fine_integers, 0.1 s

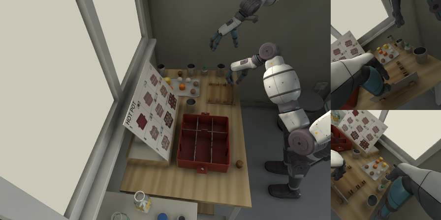R 558 -347 214, 0 0 -100, 96 27 0, 119, tips 21 -14 152, 30 130 154, 6 130 155. L 489 -155 111, 7 0 -100, -100 1 -7, 13, tips 21 -41 154, 30 -74 155, 6 -75 155. Base. Camera 654 819 928, 18 -64 -74, -98 -18 -9
55807,-34652,21394,18974,25032,73,11900,2132,-1362,15190,2993,12960,15360,577,13027,15451,48888,-15462,11105,-21733,22010,-803,1259,2103,-4131,15368,2980,-7401,15481,617,-7460,15456,0,0,0

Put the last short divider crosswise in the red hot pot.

55785,-34632,21379,18975,25033,75,11900,2125,-1353,15192,2996,12954,15362,572,13023,15453,48894,-15432,10601,-21714,22047,-797,1311,2105,-4112,15372,2977,-7393,15479,619,-7456,15454,-11,-1,1
